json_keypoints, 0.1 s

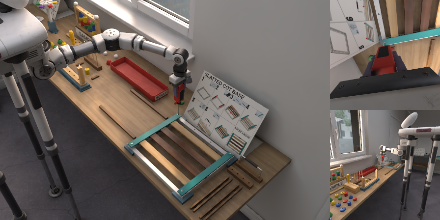R 768 -397 210, 0 -1 -100, -100 -1 0, 42. Base. Camera -177 -1327 1310, 49 54 -68, 74 -67 0
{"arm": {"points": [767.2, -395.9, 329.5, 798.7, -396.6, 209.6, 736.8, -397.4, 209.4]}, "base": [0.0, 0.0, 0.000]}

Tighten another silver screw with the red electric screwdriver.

{"arm": {"points": [767.6, -395.5, 332.5, 793.5, -395.7, 212.5, 741.5, -399.0, 212.6]}, "base": [-0.2, -0.1, 0.000]}
